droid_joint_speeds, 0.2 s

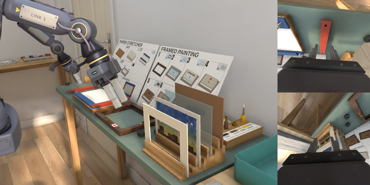R joints 20 10 -20 89 -19 45 14, 415 -577 184, 29 -31 -91, 73 69 0, 42. L joints -29 33 -32 107 -10 20 10, 535 199 59, 42 1 -91, -1 100 0, 40. Torso joints 439. Base. Camera 97 -1237 440, 48 82 -31, 86 -51 -5

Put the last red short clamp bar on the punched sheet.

[0.00, 0.00, 0.00, 0.00, 0.00, 0.00, 0.00, 0.62, 0.03, 0.04, 0.02, -0.01, 0.01, -0.03, -0.01, 0.63, 0.000, 0.000, 0.000, 0.00]
